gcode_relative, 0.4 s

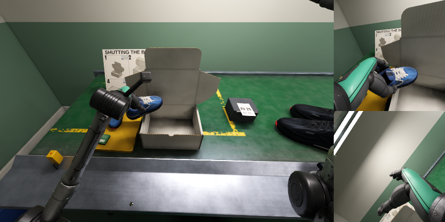R 485 -195 554, 63 77 13, 76 -64 11, 96, tips 15 -12 123, 21 106 124, 4 106 125, -13 107 122, -28 104 102. L 544 125 184, 42 -32 -85, -80 -57 -18, 46, tips 16 -18 124, 20 -79 125, 4 -79 125, -13 -76 121, -27 -75 109. Base. Head 2 35. Camera 138 3 513, 75 3 -66, 3 -100 0

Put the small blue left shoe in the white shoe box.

T2 G91 G1 X8.5 Y-43.8 Z0.7 A2.7 B-1.8 C-16.3 S31.3
